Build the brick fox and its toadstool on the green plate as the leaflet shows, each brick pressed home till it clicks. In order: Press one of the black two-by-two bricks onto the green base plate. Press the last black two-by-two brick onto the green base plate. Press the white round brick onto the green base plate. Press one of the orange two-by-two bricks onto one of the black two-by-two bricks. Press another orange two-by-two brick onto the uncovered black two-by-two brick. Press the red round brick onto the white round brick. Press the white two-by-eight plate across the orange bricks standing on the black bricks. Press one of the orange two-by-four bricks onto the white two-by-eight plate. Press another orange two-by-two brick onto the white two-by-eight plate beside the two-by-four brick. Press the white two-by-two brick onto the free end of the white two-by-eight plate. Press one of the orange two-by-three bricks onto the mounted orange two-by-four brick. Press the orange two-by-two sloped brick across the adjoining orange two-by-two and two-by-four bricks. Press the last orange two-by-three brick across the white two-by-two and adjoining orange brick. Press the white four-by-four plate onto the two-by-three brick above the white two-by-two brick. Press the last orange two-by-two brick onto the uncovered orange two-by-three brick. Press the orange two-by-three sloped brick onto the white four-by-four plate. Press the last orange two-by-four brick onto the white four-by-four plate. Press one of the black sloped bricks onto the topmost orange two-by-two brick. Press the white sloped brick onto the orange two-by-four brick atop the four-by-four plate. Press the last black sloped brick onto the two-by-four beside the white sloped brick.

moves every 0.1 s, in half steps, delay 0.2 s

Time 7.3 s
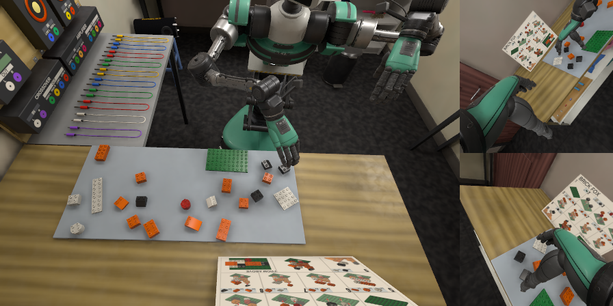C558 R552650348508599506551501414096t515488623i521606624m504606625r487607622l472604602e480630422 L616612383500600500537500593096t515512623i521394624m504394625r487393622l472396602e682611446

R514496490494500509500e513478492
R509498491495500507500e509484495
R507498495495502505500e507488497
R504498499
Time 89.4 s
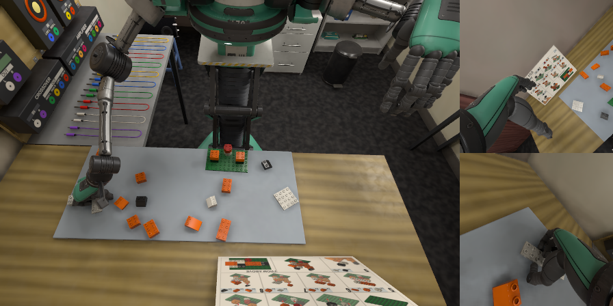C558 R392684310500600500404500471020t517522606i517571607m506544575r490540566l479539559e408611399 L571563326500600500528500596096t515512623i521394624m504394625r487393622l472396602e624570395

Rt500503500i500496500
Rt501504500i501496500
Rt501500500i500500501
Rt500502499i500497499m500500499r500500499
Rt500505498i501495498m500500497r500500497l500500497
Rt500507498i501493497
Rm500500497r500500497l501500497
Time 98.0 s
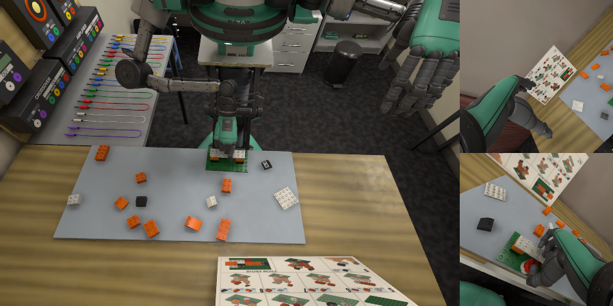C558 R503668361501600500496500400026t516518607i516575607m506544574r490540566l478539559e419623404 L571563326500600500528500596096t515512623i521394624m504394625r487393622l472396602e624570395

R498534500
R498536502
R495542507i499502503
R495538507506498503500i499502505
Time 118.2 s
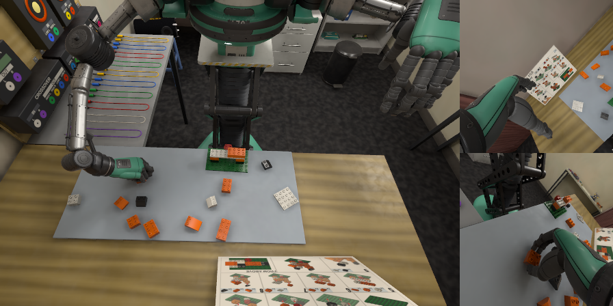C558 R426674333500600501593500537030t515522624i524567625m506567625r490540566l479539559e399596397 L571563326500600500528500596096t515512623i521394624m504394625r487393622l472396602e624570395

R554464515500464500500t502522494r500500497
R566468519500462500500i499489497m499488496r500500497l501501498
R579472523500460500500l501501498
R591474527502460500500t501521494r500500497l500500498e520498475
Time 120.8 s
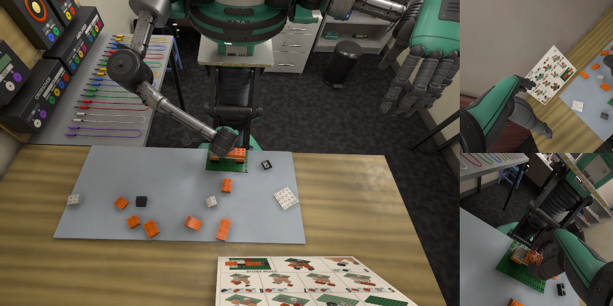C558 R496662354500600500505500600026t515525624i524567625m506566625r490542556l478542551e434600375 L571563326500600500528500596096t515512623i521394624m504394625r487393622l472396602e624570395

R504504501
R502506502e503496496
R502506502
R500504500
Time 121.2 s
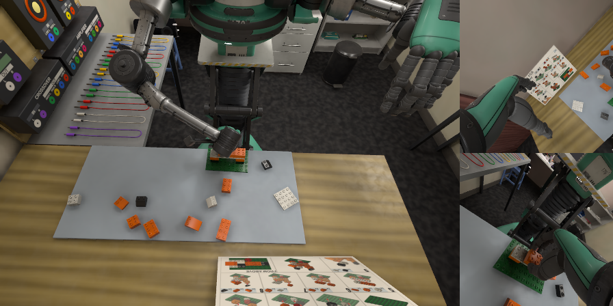C558 R498663354500600500502500600026t515525624i524567625m506566625r490542556l478542551e435600375 L571563326500600500528500596096t515512623i521394624m504394625r487393622l472396602e624570395

R500506502
hold
hold
R500504500
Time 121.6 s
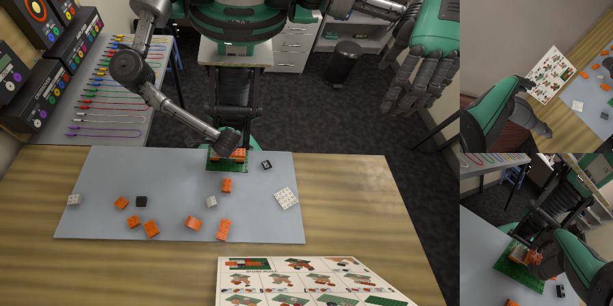C558 R498664355500600500502500600026t515525624i524567625m506566625r490542556l478542551e435600375 L571563326500600500528500596096t515512623i521394624m504394625r487393622l472396602e624570395

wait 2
R500508500t501526492i498488497m500485494r500501500
R500514502t501527491
R500518502
R500522502
Rt501528491
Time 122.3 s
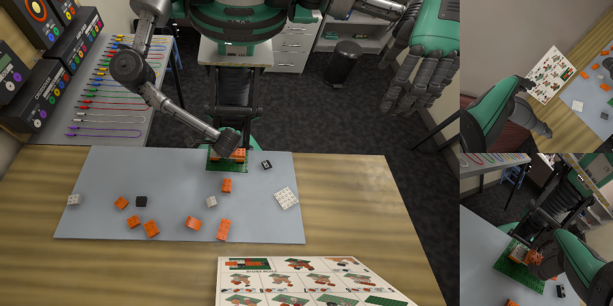C558 R498665355500600500502500600026t515525624i523566625m507565625r490543556l478542551e435600375 L571563327500600500528500596096t515512623i521394624m504394625r487393622l472396602e624570395

Rt503528491m499486495
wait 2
R500510500t501515497i499494499m500493498
R500502500t499500500i500499500m500499500
R500500500t500499500i500501500m500501500
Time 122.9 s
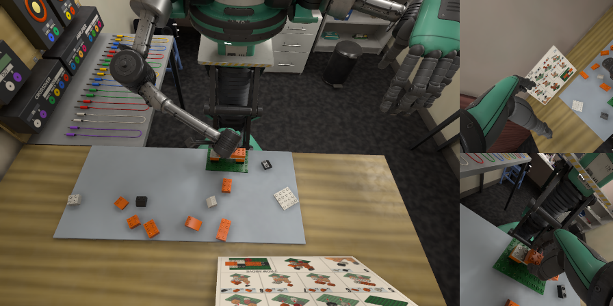C558 R498665355500600500502500600026t515525624i523566625m507565625r490543556l478542551e435600375 L571563327500600500528500596096t515512623i521394624m504394625r487393622l472396602e624570395

Rt500499500i500502500m500501500
R500498500t500499500i500502500m500502500
R498494500t500498500i500503500m500502500
R490480496500504502500t500494500i500506500m500509500r500498503l500498502
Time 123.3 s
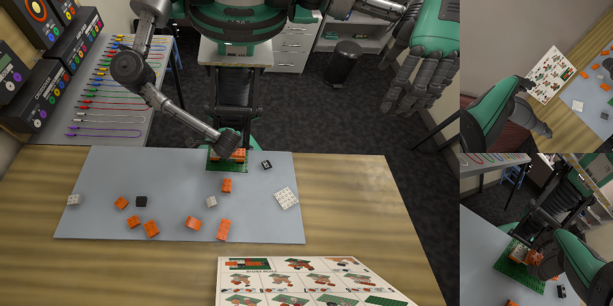C558 R498665355500600500502500600031t515522624i523569625m507568625r490543556l478542551e435600375 L571563326500600500528500596096t515512623i521394624m504394625r487393622l472396602e624570395

R481470493500508502500t500495500i500506500m500508500r500497504l501498503
R475470492500518500500t500497500r500498507l501498506
R471480491500528498500i500502500
R469486491500536500500r500500504l500499503
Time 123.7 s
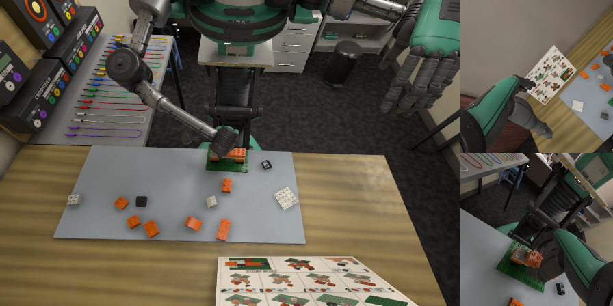C558 R494659353499600500511500599043t515517624i523575625m507576625r490540562l479539556e431599375 L571563326500600500528500596096t515512623i521394624m504394625r487393622l472396602e624570395

R467490491500538500500r500500502l500500502
R467490489500540500500i500501500r500500502l500500502
R463492488500540500500r500500502e452492523
R459494487500540500500e449490524
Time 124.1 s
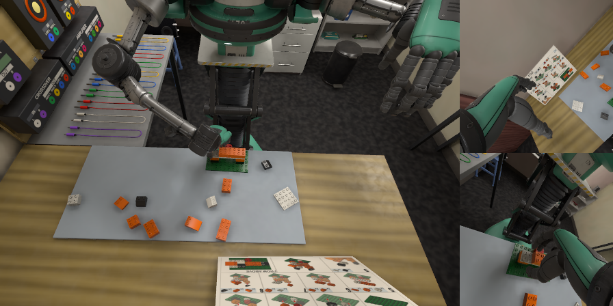C558 R488657351499600500535500594043t515517624i523575625m507576625r490540565l479539558e422598379 L571563326500600500528500596096t515512623i521394624m504394625r487393622l472396602e624570395

R456494485500540500500e449490528
R450496484500540500500
R448496483500540498500
R444498483500540500500
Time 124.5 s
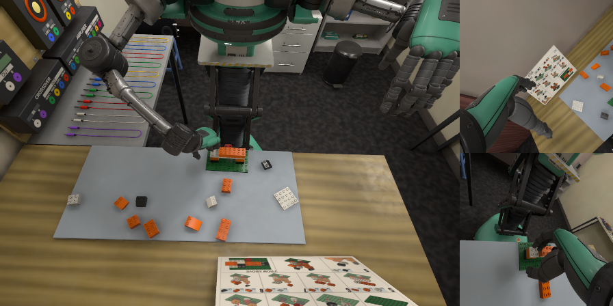C558 R479656348499600501561500579044t515517624i523576625m507576625r490540566l479539559e411597385 L571563326500600500528500596096t515512623i521394624m504394625r487393622l472396602e624570395

R440498482500540500500
R438498480498540500500
R434500479500540500500
R431502477500540500500
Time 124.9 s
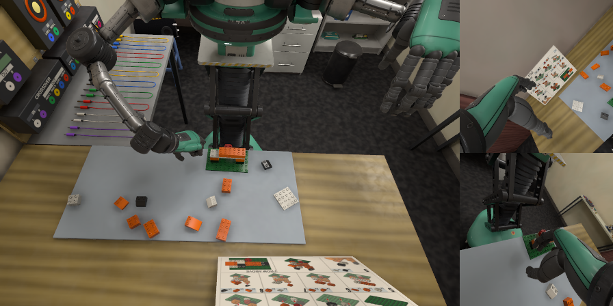C558 R465656344500600500583500555044t515517624i523576625m507576625r490540566l479539559e402595393 L571563326500600500528500596096t515512623i521394624m504394625r487393622l472396602e624570395

R427504476500540500500
R425502476500540500500e468480533
R425502476498538500500
R425502476498540500500
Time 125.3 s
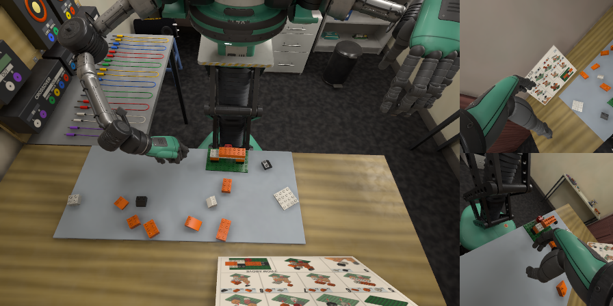C558 R452656339500600501595500532044t515517624i523576625m507576625r490540566l479539559e395592400 L571563326500600500528500596096t515512623i521394624m504394625r487393622l472396602e624570395

R425504478500540500500
R425502476500540500500
R427502476500540500500
R425502476500540502500
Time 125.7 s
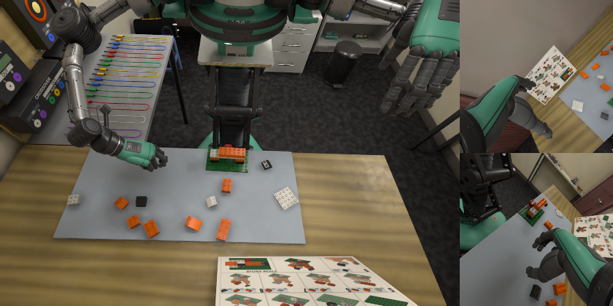C558 R434657333500600501600500499044t515517624i523576625m507576625r490540566l479539559e390589406 L571563326500600500528500596096t515512623i521394624m504394625r487393622l472396602e624570395

R425504476500538502500
R427502476498538500500
R425502476498540500500
R427502476500540500500
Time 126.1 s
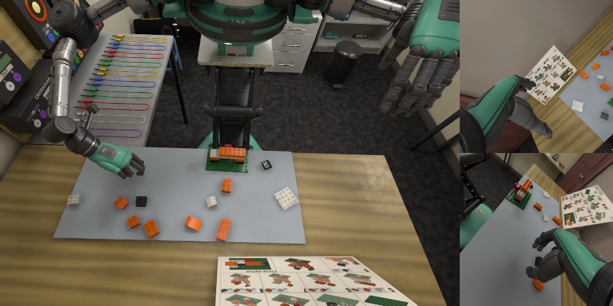C558 R418658328500600501596500471044t515517624i523576625m507576625r490540566l479539559e388588410 L571563326500600500528500596096t515512623i521394624m504394625r487393622l472396602e624570395

R429504478500540502500e493488507
R432504479500540502500
R434502479498540502500
R440504480498540500500
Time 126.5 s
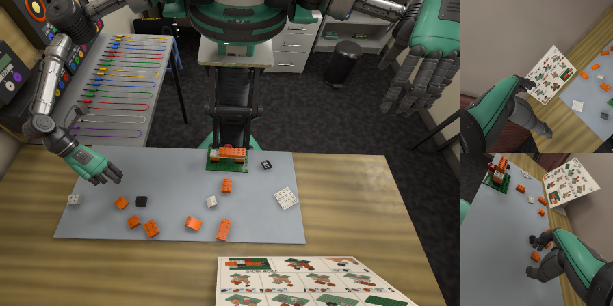C558 R405658324500600501585501448044t515517624i523576625m507576625r490540566l479539559e387586412 L571563326500600500528500596096t515512623i521394624m504394625r487393622l472396602e624570395

R442504481500540500500
R446504483500540500500
R450504484500540502500
R454504484500540502500
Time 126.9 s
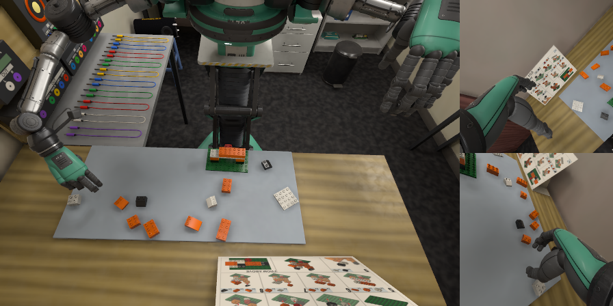C558 R392659319500600501563500423044t515517624i523576625m507576625r490540566l479539559e386586413 L571563326500600500528500596096t515512623i521394624m504394625r487393622l472396602e624570395

R458504487500540500500
R461504488498540500500
R465506488498540502500
R467506489500536502500
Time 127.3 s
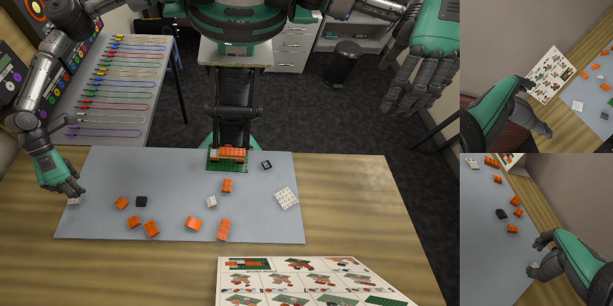C558 R384660316501600501542500409044t515517624i523576625m507576625r490540566l479539559e386585414 L571563326500600500528500596096t515512623i521394624m504394625r487393622l472396602e624570394

R467506491500532502500
R467510489500524500500
R469514489500514500500
R479514493
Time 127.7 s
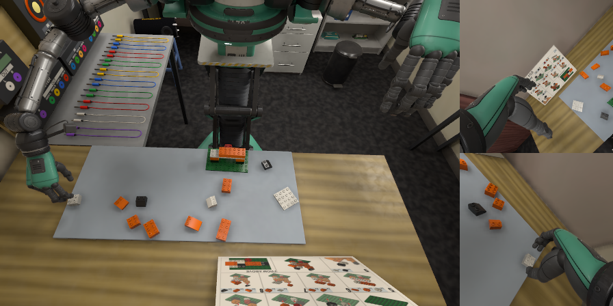C558 R377662314500600501519501402044t515517624i523576625m507576625r490540566l479539559e386585414 L571563326500600500528500596096t515512623i521394624m504394625r487393622l472396602e624570394

R488512496500502502500
R496506499
hold
hold
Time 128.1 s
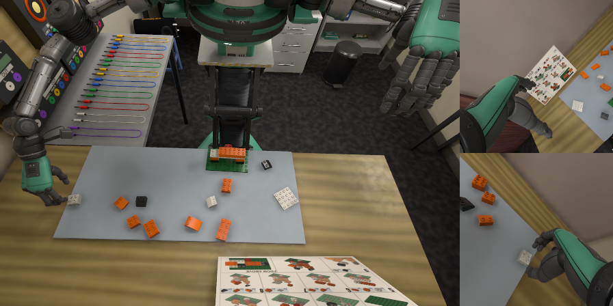C558 R374665313500600501517501401044t515517624i523576625m507576625r490540566l479539559e387587412 L571563326500600500528500596096t515512623i521394624m504394625r487393622l472396602e624570394

hold
hold
R503522492498498500500
R504544486498496498500
R506554489
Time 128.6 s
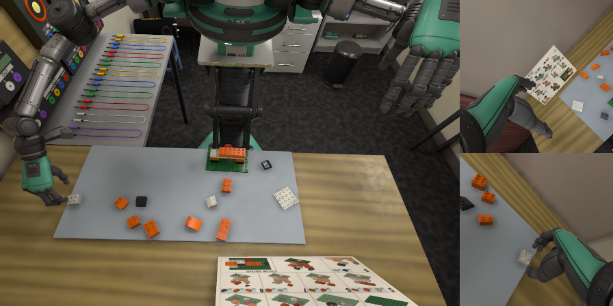C558 R374666313500600500517500401044t515517624i523576625m507576625r490540566l479539559e388588411 L571563326500600500528500596096t515512623i521394624m504394625r487393622l472396602e624570394

R503546492500498500500e520522475
R501534496
R498520498
R500510502
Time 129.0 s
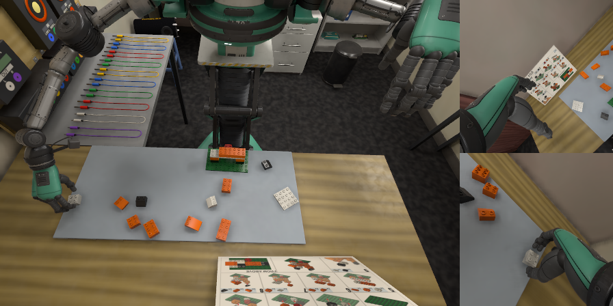C558 R374676310500600500519500402044t515517624i523576625m507576625r490540566l479539559e392593406 L571563326500600500528500596096t515512623i521394624m504394625r487393622l472396602e624570394

hold
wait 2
R500500500t500505500i500496500m500495500
hold
R500500500t500505500i500496500
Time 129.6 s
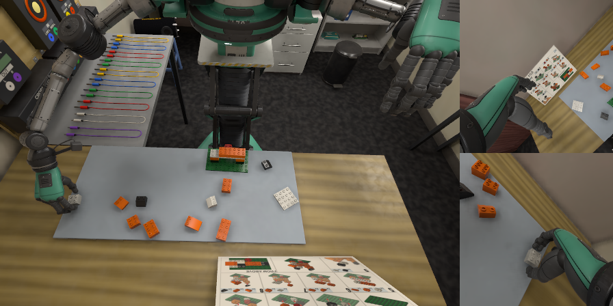C558 R374677311500600500519500402042t515518624i523575625m507575625r490540566l479539559e393594405 L571563326500600500528500596096t515512623i521394624m504394625r487393622l472396602e624570394

Rt500504500i500496500m500495500
Rt500504500i500496500
Rt500504500i500496500m500495500
Rt500501500i500496500m500498500
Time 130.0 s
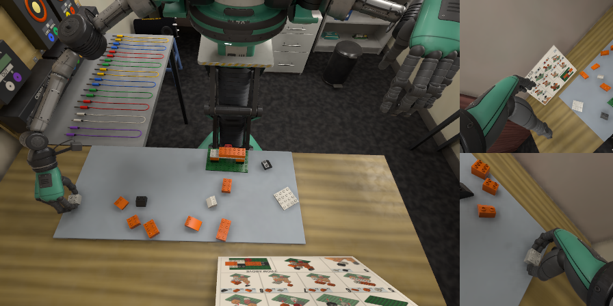C558 R374677311500600500519500402031t515524625i523570625m507569625r490540566l479539559e393594405 L571563326500600500528500596096t515512623i521394624m504394625r487393622l472396602e624570394

R502496500t500501500i501500500m500499500
R510480504t500510497i500497499m499496498r500500499l500500499
R521462507500502500500t501520495i499493498m499492497r500500497l501500497
R544452517500504500500t502524493i498490497m499490496
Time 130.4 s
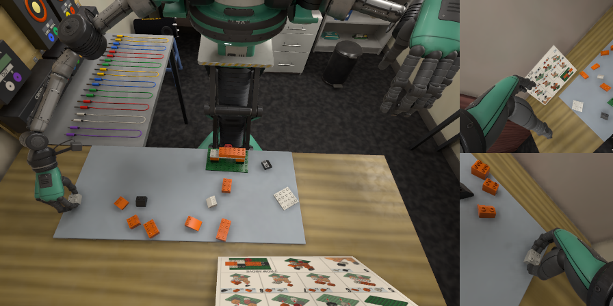C558 R375676311500600500519500402029t515524625i524568625m507568625r490540566l479539559e392593406 L571563326500600500528500596096t515512623i521394624m504394625r487393622l472396602e624570394

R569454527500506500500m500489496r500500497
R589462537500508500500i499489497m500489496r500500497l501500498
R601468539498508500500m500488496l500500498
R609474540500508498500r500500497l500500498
